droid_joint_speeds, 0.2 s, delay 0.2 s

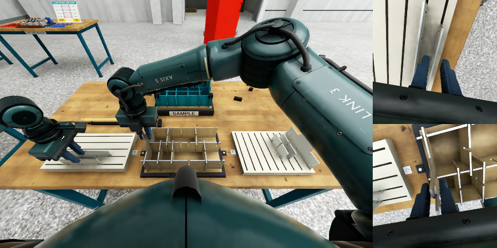R joints 104 -14 -109 76 -71 73 -96, 389 147 132, 0 0 -100, 0 -100 0, 17. L joints 74 89 -84 125 84 -82 -54, 327 380 98, 0 0 -100, -100 0 0, 20. Torso joints 441. Base. Head 0 48. Camera 108 0 507, 67 0 -74, 0 -100 0

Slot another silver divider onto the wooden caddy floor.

[0.25, 0.30, 0.21, 0.26, 0.13, 0.21, -0.01, 0.82, 0.00, -0.01, 0.00, 0.00, 0.00, -0.01, 0.01, 0.81, -0.001, 0.000, 0.000, 0.00, 0.00, 0.00]
